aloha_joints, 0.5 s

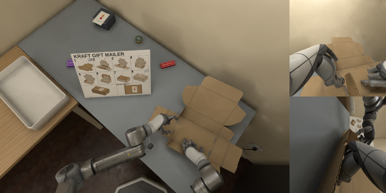R joints 15 30 -50 106 15 -40 -36, 582 -78 13, 65 -6 -75, 10 100 1, 57, tips 10 1 134, 12 101 135, 7 47 79, -11 44 71. L joints 13 29 -41 101 8 -19 61, 620 70 90, 27 -67 -69, -90 7 -43, 43, tips 12 -10 132, 16 -92 133, 7 -47 81, -11 -44 72. Torso joints 836. Base. Camera 394 119 1026, 32 16 -93, 42 -91 -2
[0.224, 0.511, -0.712, 1.767, 0.141, -0.339, 1.061, 0.42, 0.012, -0.010, 0.132, 0.016, -0.092, 0.133, 0.007, -0.047, 0.081, -0.011, -0.044, 0.072, 0.270, 0.521, -0.875, 1.848, 0.270, -0.691, -0.628, 0.55, 0.010, 0.001, 0.134, 0.012, 0.101, 0.135, 0.007, 0.047, 0.079, -0.011, 0.044, 0.071, 0.836, 0.000, 0.000, 0.000]

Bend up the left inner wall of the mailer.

[0.610, 0.922, -1.186, 1.660, 0.447, 0.092, 0.961, 0.29, 0.015, -0.018, 0.123, 0.016, -0.082, 0.124, 0.006, -0.047, 0.080, -0.011, -0.044, 0.072, 0.274, 0.521, -0.882, 1.832, 0.285, -0.691, -0.630, 0.57, 0.010, 0.001, 0.134, 0.016, 0.102, 0.135, 0.007, 0.047, 0.079, -0.011, 0.044, 0.071, 0.835, 0.000, 0.000, -0.001]
